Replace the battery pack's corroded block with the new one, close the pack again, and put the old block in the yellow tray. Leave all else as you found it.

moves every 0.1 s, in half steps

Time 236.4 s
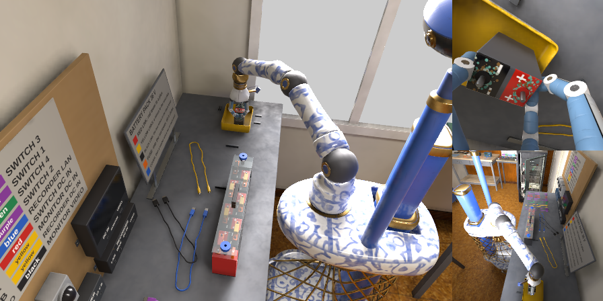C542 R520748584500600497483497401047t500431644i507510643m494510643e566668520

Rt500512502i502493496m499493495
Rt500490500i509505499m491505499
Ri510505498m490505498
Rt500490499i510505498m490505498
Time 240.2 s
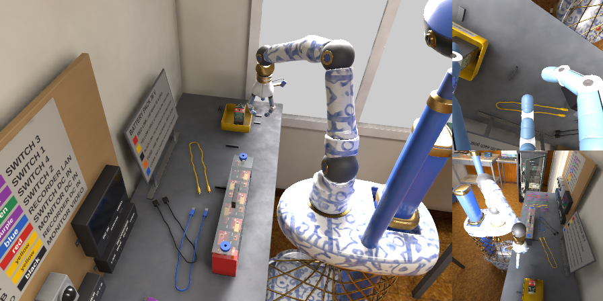C542 R541716547500600501484501401083t500409643i525515646m476514646e587623487

hold
hold
hold
hold
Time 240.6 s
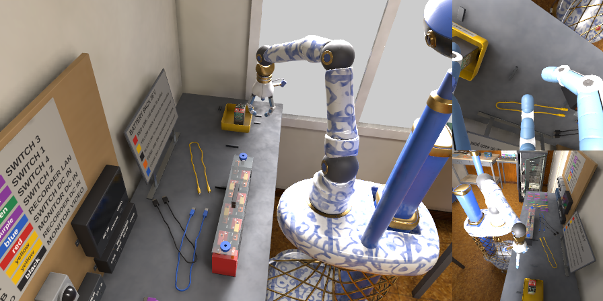C542 R541716547500600501484501401083t500409643i525515646m476514646e587623487

hold
hold
hold
hold
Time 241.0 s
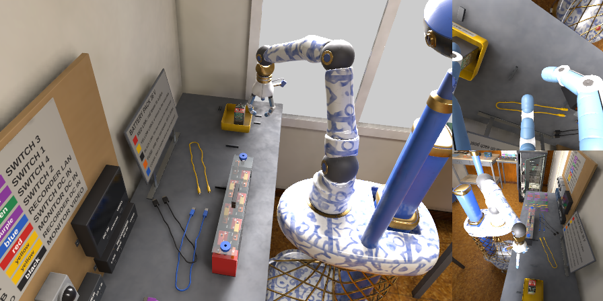C542 R541716547500600501484501401083t500409643i525515646m476514646e587623487

done
